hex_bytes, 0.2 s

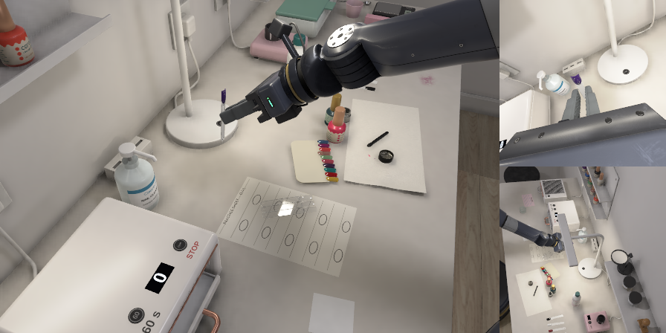R -29 409 541, -77 60 21, 40 21 89, 12. Camera 551, 0 70 71, 100 0 0

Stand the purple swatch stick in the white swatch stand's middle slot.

9147669B384783F635E4A
